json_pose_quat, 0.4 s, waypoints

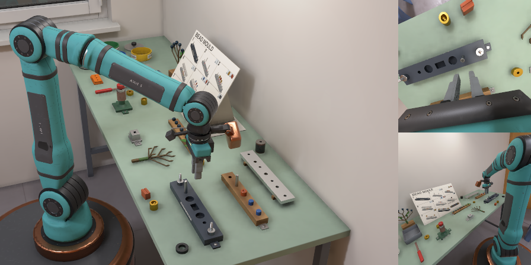R 475 -293 96, -4 0 -100, -2 100 0, 22. Camera 130 -1571 1050, 23 82 -52, 97 -26 1
{"arm": {"position": [0.475, -0.293, 0.096], "rotation": [0.021, 0.009, -1.000, -0.001], "gripper": 0.022}}

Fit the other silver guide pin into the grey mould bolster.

{"arm": {"position": [0.552, -0.294, 0.101], "rotation": [-0.244, 0.105, -0.963, -0.030], "gripper": 0.029}}
